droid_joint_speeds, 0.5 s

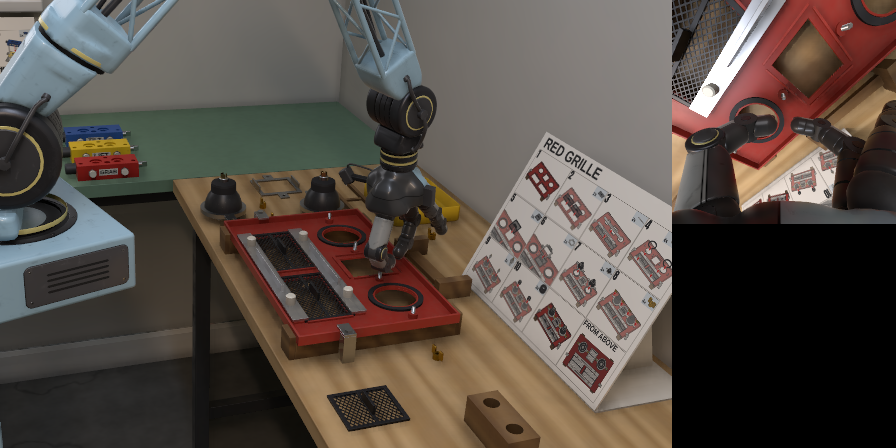R joints 24 35 14 117 -13 25 -22, 649 -116 44, 9 3 -100, 93 36 9, 16, tips 0 -21 158, 30 125 157, 0 19 160, -30 124 157. Torso joints 488. Camera -332 -1118 728, 59 70 -41, 78 -62 6

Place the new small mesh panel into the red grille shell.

[0.29, -0.14, -0.11, 0.30, 0.12, -0.17, 0.03, 0.90, 0.000, 0.000, 0.000, 0.000, 0.000, 0.000, 0.000, 0.000, 0.000, 0.000, 0.000, 0.000, 0.000]
